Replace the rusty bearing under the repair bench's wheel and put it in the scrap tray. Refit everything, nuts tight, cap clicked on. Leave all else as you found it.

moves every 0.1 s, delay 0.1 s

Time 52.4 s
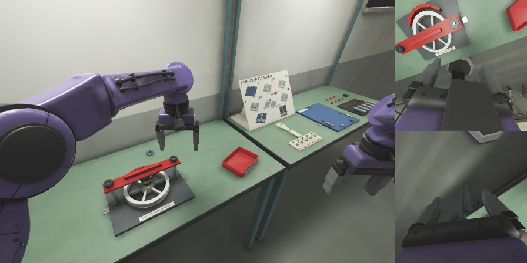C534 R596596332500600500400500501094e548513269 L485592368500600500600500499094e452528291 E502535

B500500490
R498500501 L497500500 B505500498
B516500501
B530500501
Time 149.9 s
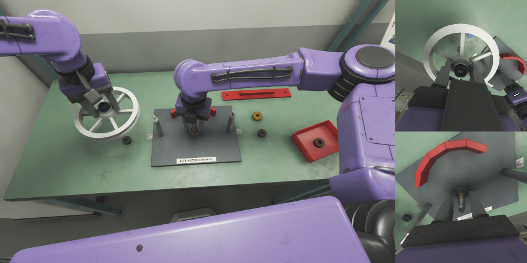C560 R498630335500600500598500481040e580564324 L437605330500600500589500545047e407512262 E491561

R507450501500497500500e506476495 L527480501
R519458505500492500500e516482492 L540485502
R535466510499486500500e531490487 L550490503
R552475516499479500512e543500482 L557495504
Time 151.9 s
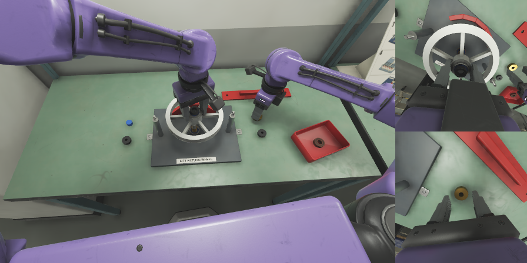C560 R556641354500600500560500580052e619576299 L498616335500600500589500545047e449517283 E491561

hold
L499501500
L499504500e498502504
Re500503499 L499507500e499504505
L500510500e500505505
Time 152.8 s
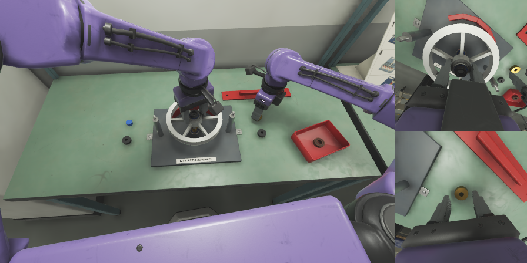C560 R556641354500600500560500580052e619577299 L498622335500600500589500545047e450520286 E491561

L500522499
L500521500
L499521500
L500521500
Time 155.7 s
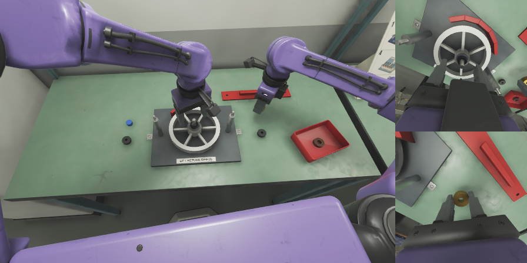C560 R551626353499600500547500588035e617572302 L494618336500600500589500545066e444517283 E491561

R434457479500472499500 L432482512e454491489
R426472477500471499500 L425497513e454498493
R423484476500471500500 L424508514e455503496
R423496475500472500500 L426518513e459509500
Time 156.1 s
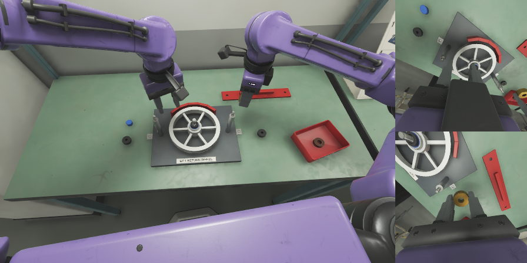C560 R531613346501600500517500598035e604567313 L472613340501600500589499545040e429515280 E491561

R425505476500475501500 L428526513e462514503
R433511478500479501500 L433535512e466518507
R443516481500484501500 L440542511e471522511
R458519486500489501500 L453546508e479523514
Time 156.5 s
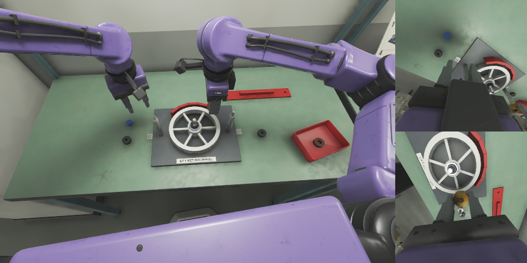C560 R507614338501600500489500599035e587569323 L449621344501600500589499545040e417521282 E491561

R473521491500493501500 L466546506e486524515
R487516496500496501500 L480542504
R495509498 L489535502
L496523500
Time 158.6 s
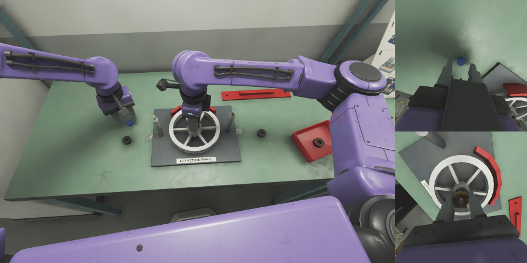C560 R498628335500600500523500597035e581574325 L437641346500600500589500545040e414529288 E491561

R500502500500579500500e499479500
R499502500500579500500
R499502500500579500500e499478499
R499502500500579500500
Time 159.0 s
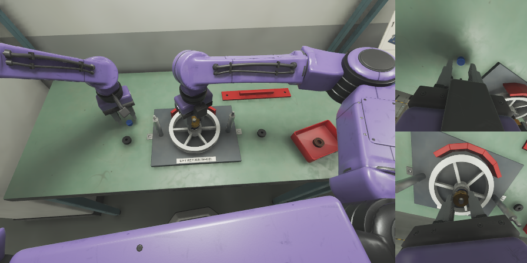C560 R497628335500600500594500533035e580564325 L437641346500600500589500545040e413529288 E491561

R499502500500579500500e498478498
R499502500500579500500
R499502500500579500500e496477497
R499502500500579500500
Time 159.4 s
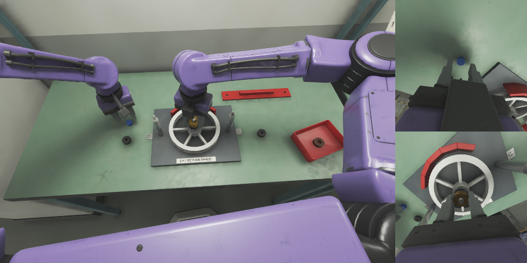C560 R497628335500600500585500447035e579556324 L437641346500600500589500545040e413529288 E491561

R499502500500579500500e494477496
R499502500500579500500
R499502500500579500500e492477495
R499502500500579500500
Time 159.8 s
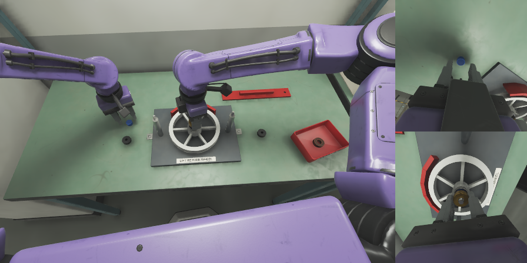C560 R497628335500600500522500402035e577550323 L437641346500600500589500545040e413529288 E491561

R499502500500579500500e489475493
R499502500500579500500
R499502500500579500500e486473490
R499502500500579500500
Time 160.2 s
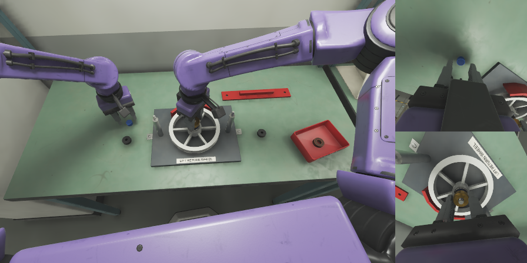C560 R497628335500600500429500430035e572539320 L437641346500600500589500545040e413529288 E491561

R499502500500579500500e483473488
R500502500500578500500
R500501500500574500500e480474486
R500498500500554500500
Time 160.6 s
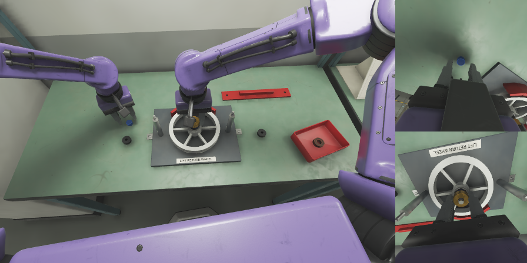C560 R498628335500600500400500501035e568532316 L437641346500600500589500545040e413529288 E491561

R500495500
hold
hold
hold
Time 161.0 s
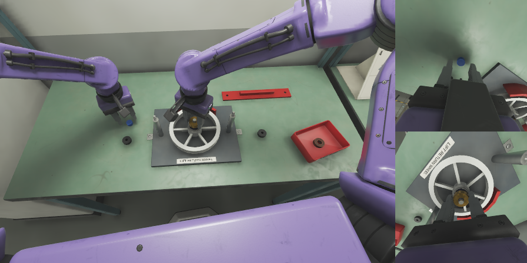C560 R498628335500600500411500546035e565527313 L437641345500600500589500545040e414529287 E491561

R499494500
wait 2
R500495500500501500515
hold
R500496499500500500500
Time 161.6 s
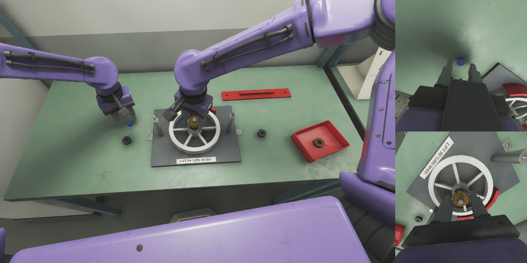C560 R498627335500600500412500547050e565526313 L437641345500600500589500545040e414529288 E491561

hold
R500502500500486500500
R500504500500463500500e511517510
R500505500500441500500e518526515
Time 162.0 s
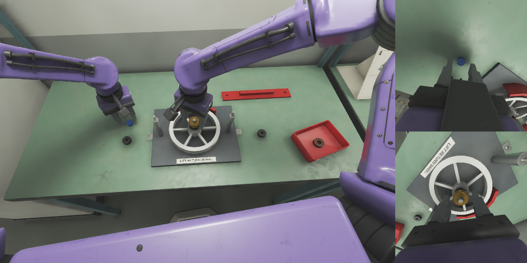C560 R498627335500600500406500534050e566528314 L437641345500600500589500545040e414529288 E491561

R501504500500428500500e520530516
R501502501500423500500e519530515
R500501500501422500500
R500500500501422500500e516529511
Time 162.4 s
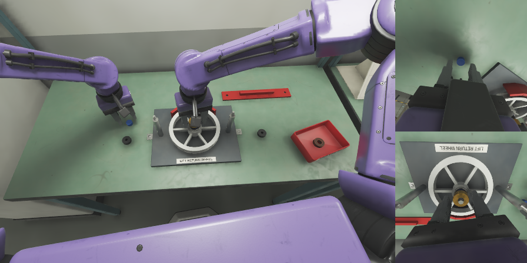C560 R498628335500600500412500452050e572538319 L437641345500600500589500545040e413529288 E491561

R500500500501422500500
R500500500500422500500e513530509
R500500500500421500500
R500500500500421500500e510528507
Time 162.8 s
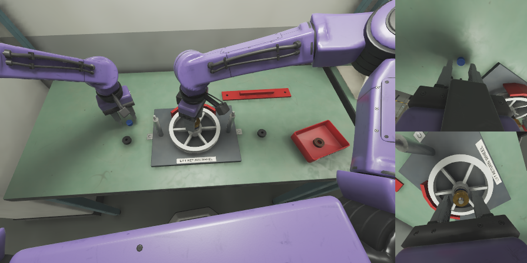C560 R497628335500600500483500401050e576547322 L437641346500600500589500545040e414529288 E491561

R501500500500421500500
R500500500500422500500e508526505
R500500500501422500500e508526504
R500500500501422500500
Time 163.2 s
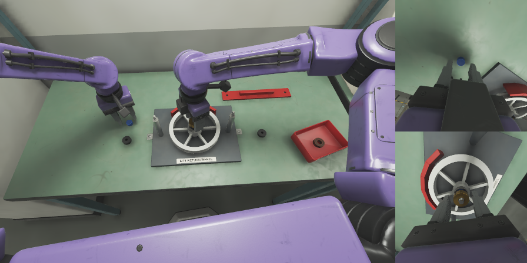C560 R498628335500600500566500425050e579555324 L437641346500600500589500545040e414529288 E491561

R500500500501421500500e506527503
R500500500500421500500
R500500500500421500500e503526502
R500500500500422500500
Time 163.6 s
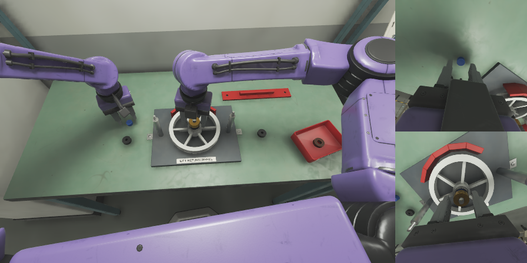C560 R498628335500600500600500506050e580564325 L437641346500600500589500545040e414529288 E491561

R500500500500422500500e502525501
R500500500500422500500
R500500500500421500500e500524500
R501500500501421500500
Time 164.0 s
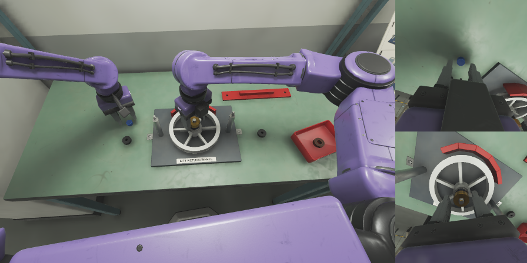C560 R498628335500600500567500574050e581569325 L437641346500600500589500545040e414529288 E491561

R500500500501421500500e502526498
R500500500500435500460
R500501499500459500460
R500501500500481500464
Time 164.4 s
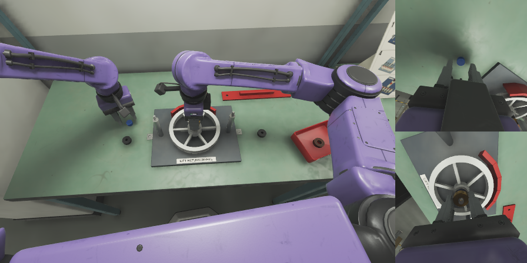C560 R498628335500600500486500599035e581578324 L437641346500600500589500545040e414529288 E491561

hold
R500501500500512500500
R500501500500538500500
R500501500500561500500e502483501
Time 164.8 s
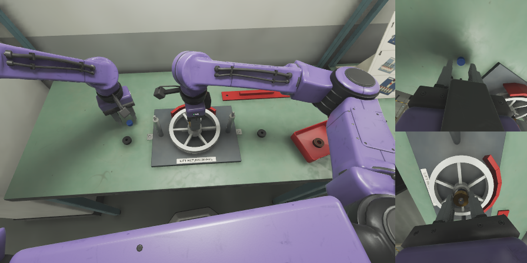C560 R497628335500600500494500600035e581577325 L437641346500600500589500545040e414529288 E491561

R500501500500573500500
R500501500500577500500e501480501
R500501500500578500500
R500501500500579500500e498477500
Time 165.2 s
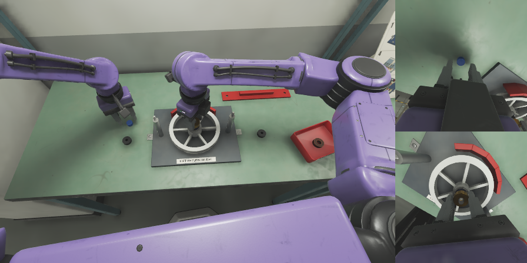C560 R498628335500600500562500578035e581572325 L437641346500600500589500545040e414530288 E491561

R500501500500579500500
R500501500500579500500e498478499
R500501500500579500500
R500501500500579500500e497478498
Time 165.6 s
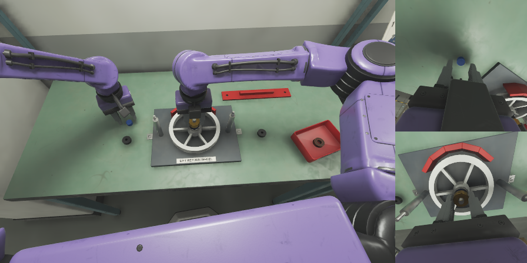C560 R498628335500600500599500488035e580562325 L437641346500600500589500545040e414529288 E491561

R500501500500579500500
R500501500500579500500e496478497
R499501500500578500500
R499501500500578500500e494477496
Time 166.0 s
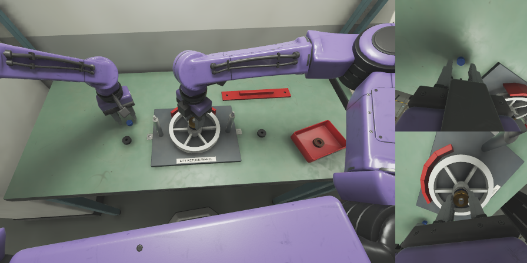C560 R498628335500600500562500421035e579556324 L437641346500600500589500545040e414529288 E491561

R499501500500578500500
R499501500500579500500e492475494
R499501500500579500500
R499501500500579500500e489474492
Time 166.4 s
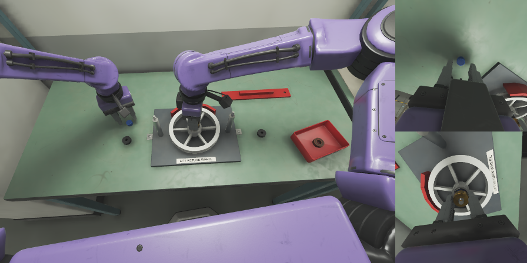C560 R498628335500600500477500403035e576547322 L437641346500600500589500545040e413529288 E491561

R499501500500579500500
R499501500500579500500e486473490
R499501500500579500500
R499501500500579500500e482473487
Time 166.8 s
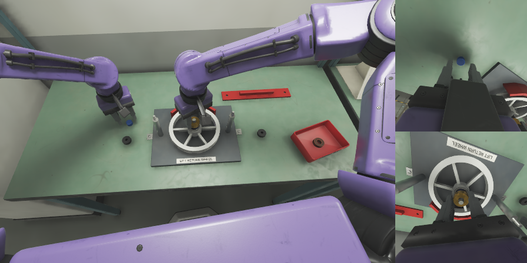C560 R498628335500600500405500468035e570536318 L437641346500600500589500545040e413529288 E491561

R499501500500578500500
R500500501500565500515e483478487
R500500501500541500500
hold
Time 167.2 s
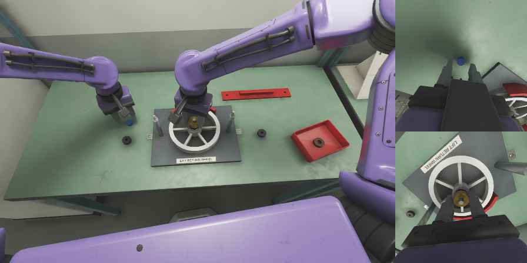C560 R498628335500600500409500542050e565528314 L437641346500600500589500545040e414529288 E491561

hold
R500500500500488500500
R500500499500463500500e511514509
R500500499500441500500 L500500500
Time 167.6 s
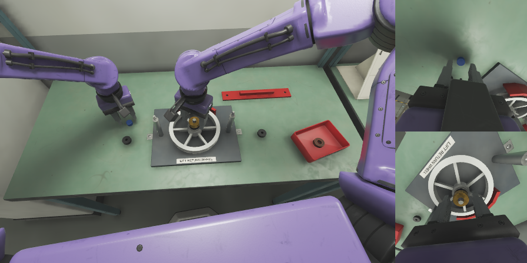C560 R498628335500600500408500540050e565528314 L437641346500600500589500545040e414529288 E491561

R500500500500428500500e521528515
R500500501500423500500
R500500501500422500500e518531513
R500500500501421500500
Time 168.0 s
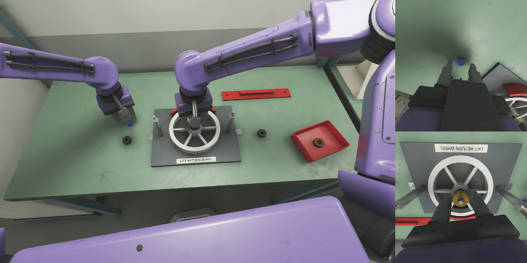C560 R498628335500600500412500452050e572538319 L437641346500600500589500545040e414529288 E491561

R500500500501421500500e515530510
R500500500500421500500
R501500500500422500500e511530508
R500501500500422500500
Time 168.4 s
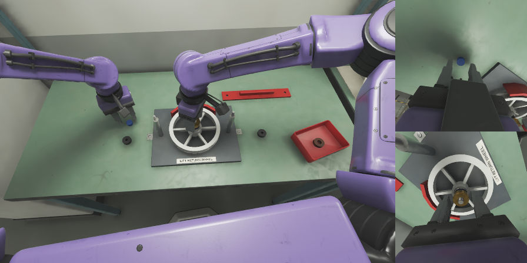C560 R498628335500600500483500401050e576547322 L437641346500600500589500545040e414529288 E491561

R500501500500422500500e510526505
R500500500500422500500
R500500500500422500500e507526504
R500500500500421500500
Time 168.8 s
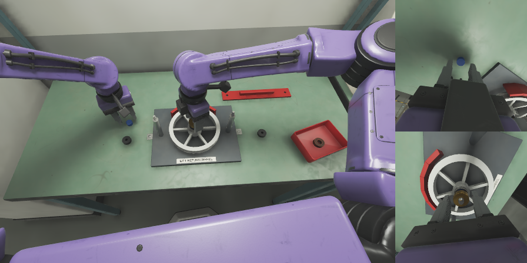C560 R498628335500600500566500425050e579555324 L437641346500600500589500545040e414529288 E491561

R500500500501421500500e505527503
R500500500500421500500
R500500500500422500500e503525502
R500500500500422500500
